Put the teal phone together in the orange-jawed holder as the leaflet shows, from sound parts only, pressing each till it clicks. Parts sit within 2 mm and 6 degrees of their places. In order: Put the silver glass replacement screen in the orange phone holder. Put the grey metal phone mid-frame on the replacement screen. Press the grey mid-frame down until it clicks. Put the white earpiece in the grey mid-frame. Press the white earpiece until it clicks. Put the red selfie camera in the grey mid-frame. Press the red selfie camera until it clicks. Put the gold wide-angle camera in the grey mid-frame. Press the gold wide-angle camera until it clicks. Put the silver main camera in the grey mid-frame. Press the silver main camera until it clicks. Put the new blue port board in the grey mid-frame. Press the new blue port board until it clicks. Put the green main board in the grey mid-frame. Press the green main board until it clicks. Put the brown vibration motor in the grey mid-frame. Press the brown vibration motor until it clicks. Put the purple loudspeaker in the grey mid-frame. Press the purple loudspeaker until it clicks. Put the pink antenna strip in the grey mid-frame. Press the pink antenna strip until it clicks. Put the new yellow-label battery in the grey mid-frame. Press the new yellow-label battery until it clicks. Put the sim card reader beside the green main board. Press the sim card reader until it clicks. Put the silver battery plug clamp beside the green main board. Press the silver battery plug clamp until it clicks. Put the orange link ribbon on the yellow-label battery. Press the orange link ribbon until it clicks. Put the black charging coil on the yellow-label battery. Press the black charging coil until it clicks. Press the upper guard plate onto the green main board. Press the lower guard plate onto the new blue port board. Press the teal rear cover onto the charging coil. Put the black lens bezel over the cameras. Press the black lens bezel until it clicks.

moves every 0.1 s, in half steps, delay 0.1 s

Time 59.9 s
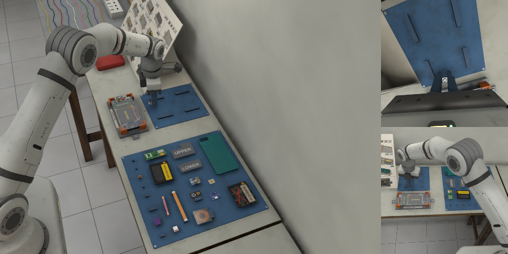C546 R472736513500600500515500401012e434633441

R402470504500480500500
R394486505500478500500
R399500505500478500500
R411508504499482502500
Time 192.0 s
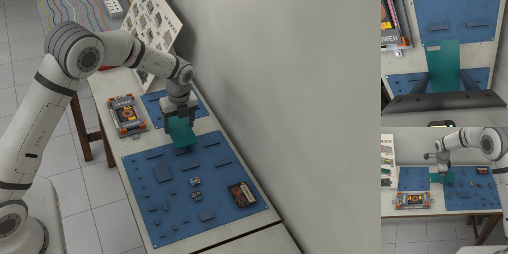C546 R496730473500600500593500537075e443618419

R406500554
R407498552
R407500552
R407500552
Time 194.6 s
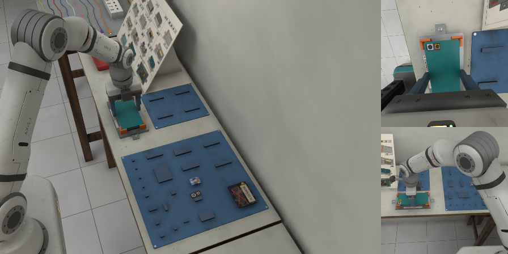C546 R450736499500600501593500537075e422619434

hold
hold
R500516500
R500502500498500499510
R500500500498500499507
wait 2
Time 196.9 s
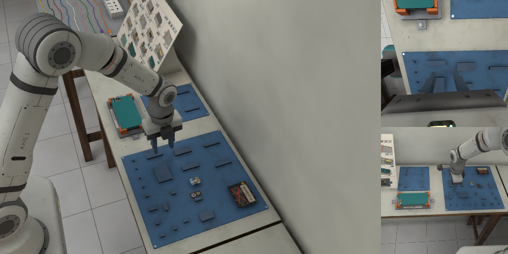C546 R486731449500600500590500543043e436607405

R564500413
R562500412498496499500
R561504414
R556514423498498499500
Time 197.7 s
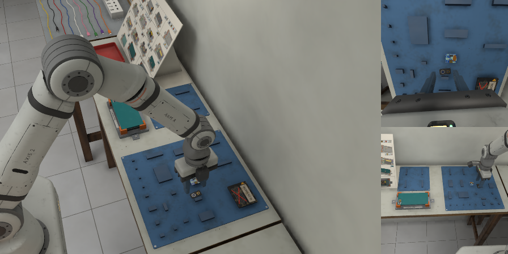C546 R509735417499600501588500547043e450610392

hold
hold
R498498499
hold
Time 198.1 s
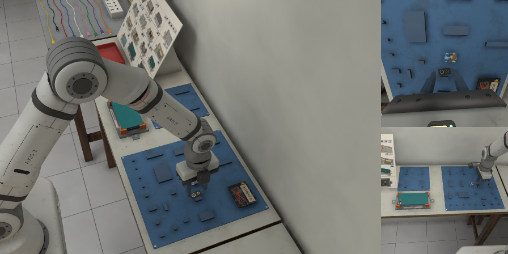C546 R509737416500600500588500547043e451611392

hold
hold
R500512500
R500522500
R500522500
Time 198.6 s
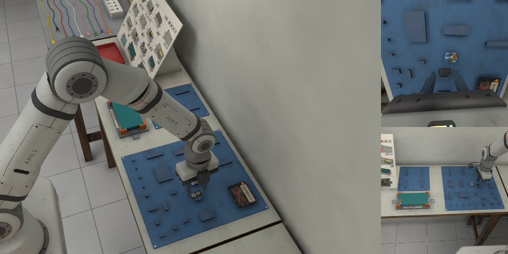C546 R509737416500600500588500547043e451611392

R500516500
R498512499
R500508500
R500504500
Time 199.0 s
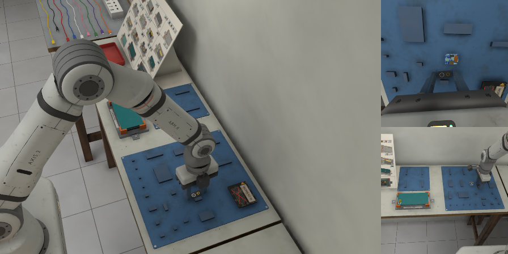C546 R509741416500600500588500547043e453613393

hold
R500504500500500500486
hold
hold
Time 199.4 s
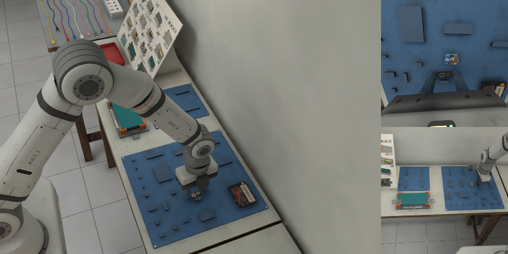C546 R509741416500600500588499547043e453613393

hold
hold
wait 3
R499486502
R496468504
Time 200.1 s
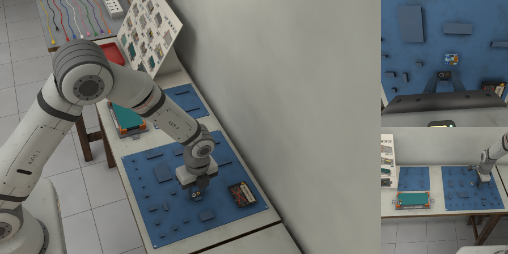C546 R509741416500600500588500547033e453613393

R481452524
R464448549
R449464571499502502500
R442482580
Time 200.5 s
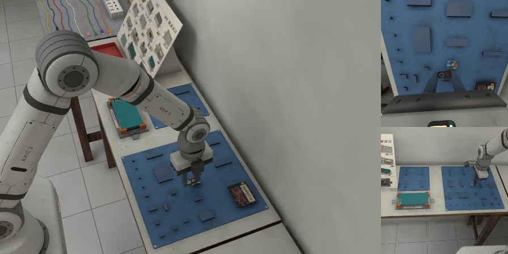C546 R504732423500600500588500547033e447608393

R439494586500504500500
R439498586
R437500585500502500500
R437500585
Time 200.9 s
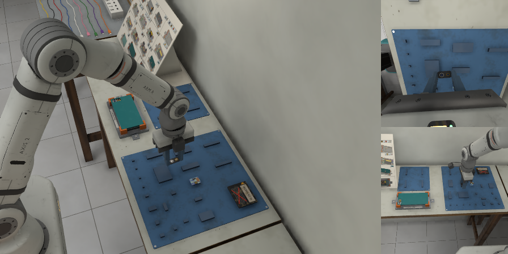C546 R493730439500600500590500545033e439606401

R439500586502502501500
R439500586502504501500
R439500586
R437500585500502500500
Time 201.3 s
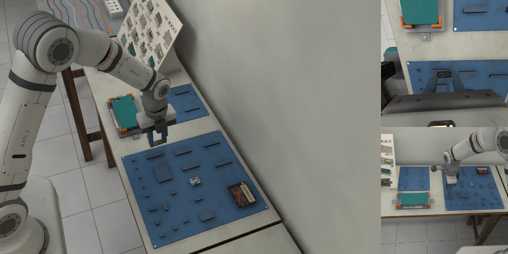C546 R478731460500600500590500543033e433607410

R437500585500502500500
R437500585502504501500
R439500586
R439500586500502500500
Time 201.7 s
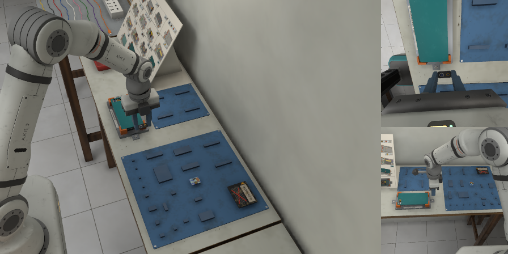C546 R464730478500600500591500541033e428610419

R439500586500502500500
R439500586502504501500
R440500584
R440500584500502500500
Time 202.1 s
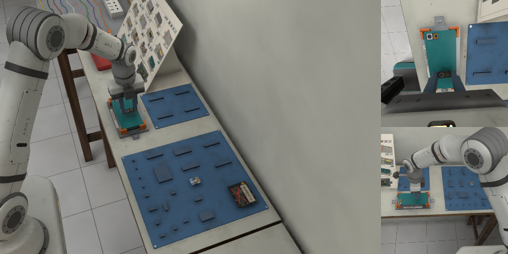C546 R451730497500600500592500539033e422614429

R444502577500502500500
R452506565
R470512543502502501500
R485516521
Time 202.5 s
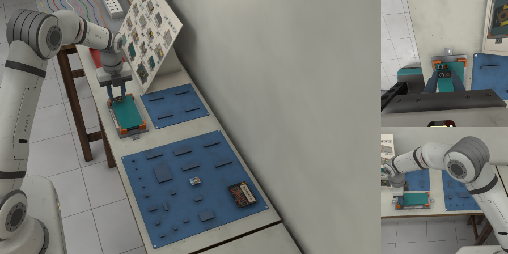C546 R441731511500600500593500538033e417621438

R495510506
hold
hold
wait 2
R500502500
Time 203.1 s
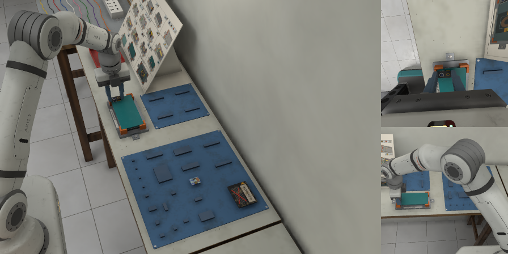C546 R439733514500600500593500537033e416623440

R500504500
R500506500
R500506500
hold
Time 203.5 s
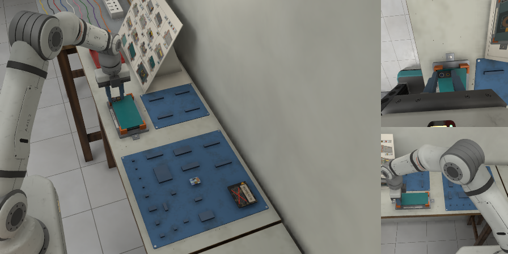C546 R439734514500600500593500537033e416623440

R500502500500500500510
R500500500500500500505
hold
hold
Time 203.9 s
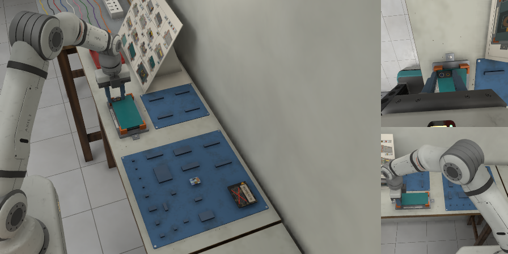C546 R439735514500600500593500537038e417624441

hold
R500492500
R500486500500500500462
R500486500
hold
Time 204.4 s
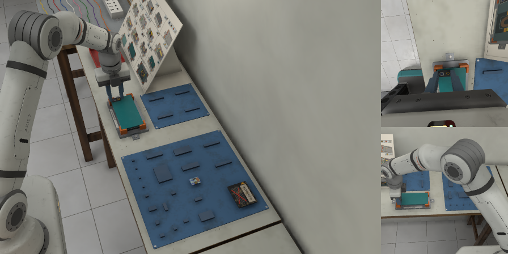C546 R439733514500600500593500537025e416623440

hold
hold
hold
R501502498
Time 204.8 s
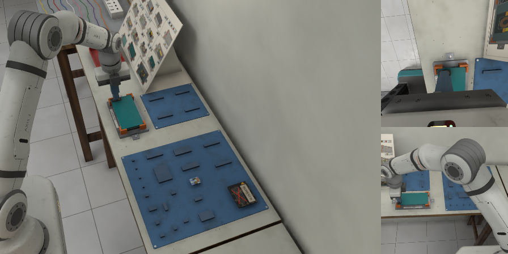C546 R439732514500600500593500537000e416623440

R500510500
R500516500
R500518500
R500516500
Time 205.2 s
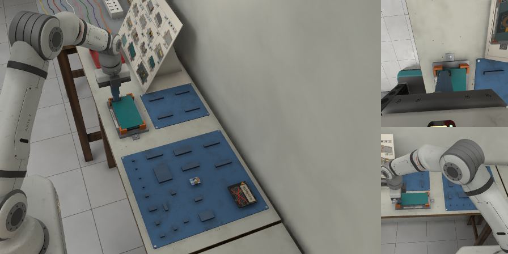C546 R439734514500600500593500537000e417623440

R500522500
R500526500
hold
hold
R498510499
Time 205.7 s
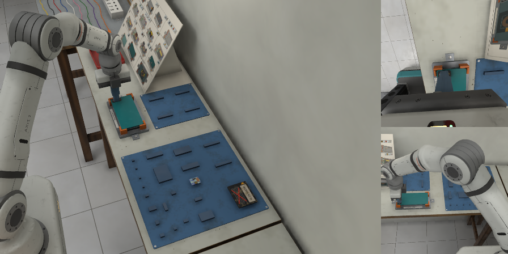C546 R439734514500600501593500537000e417624441

R498496499
R498484499
R500468500500500500540
R501450498500500500540
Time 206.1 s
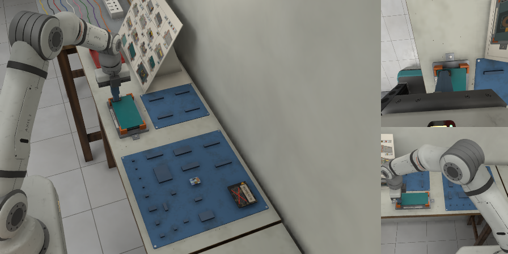C546 R439733514500600500593500537000e416623440

R503438495500500500540
R503438490500500500540
R504448487500500500540
R506468487500500500540
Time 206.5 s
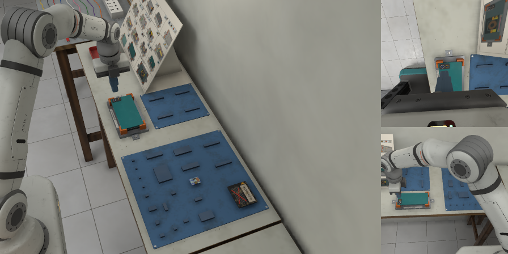C546 R439721513500600500593500537000e415618435

R506484487500500500540
R504494493500500500540
R501498498500500500540
R498500499500500500540
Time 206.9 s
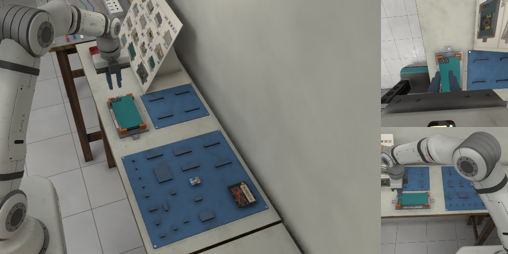C546 R440717510500600500593500537019e415615432

R498500499500500500540
R500500500500500500538
hold
hold
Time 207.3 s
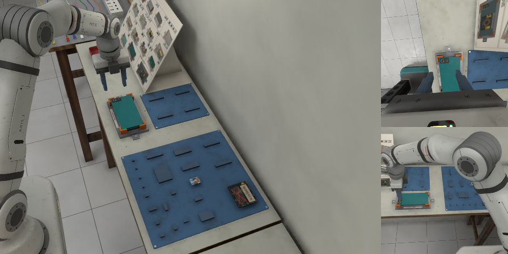C546 R440717510500600500593500537055e415615432

hold
hold
hold
hold
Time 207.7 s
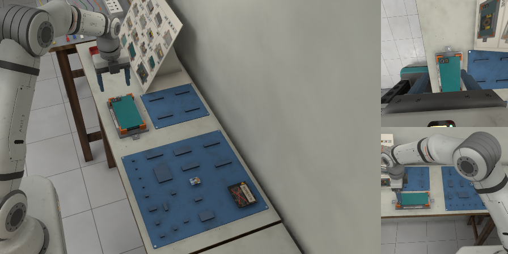C546 R440717510500600500593500537079e415615432

hold
hold
hold
hold
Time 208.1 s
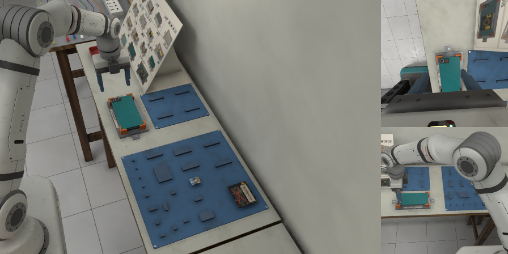C546 R440717510500600500593500537079e415615432

hold
hold
hold
hold
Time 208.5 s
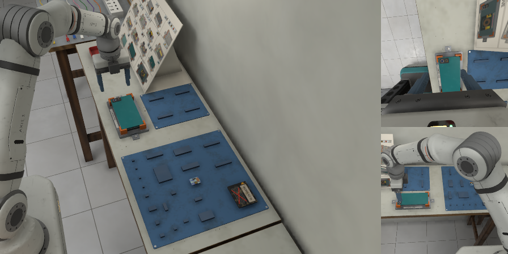C546 R440717510500600500593500537079e415615432

done
